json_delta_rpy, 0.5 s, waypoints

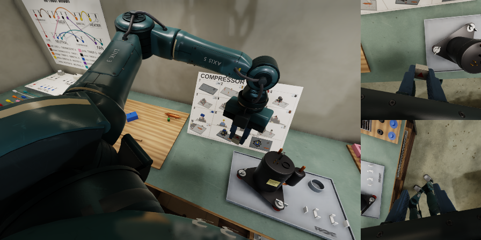R 366 -329 278, -1 0 -100, -57 -82 1, 48. L 428 180 205, 0 1 -100, 16 -99 -1, 23. Base. Head 48 41. Camera 85 63 554, 50 56 -66, 75 -67 0

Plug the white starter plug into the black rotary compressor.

{"right": {"position": {"x": -0.1, "y": -0.2, "z": -0.4}, "rotation": {"roll": 0.1, "pitch": 0.0, "yaw": 0.0}}, "left": {"position": {"x": 44.2, "y": -101.2, "z": 12.5}, "rotation": {"roll": -0.3, "pitch": -0.3, "yaw": 15.9}, "grip": 0.00}, "base": {"forward": 0.0, "left": 0.1, "turn_left": 0.0}}
